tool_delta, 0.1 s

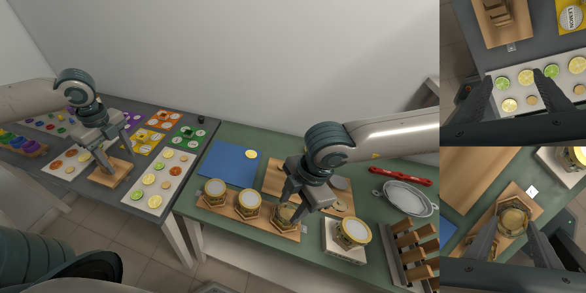R 202 493 236, 0 100 0, 23 0 -97, 52. L -326 454 383, 0 100 0, 44 0 90, 74. Base. Head 20 45. Camera 584, 0 71 70, 100 0 0

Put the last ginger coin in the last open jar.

R500500500500500500499 L500500500 B500500500
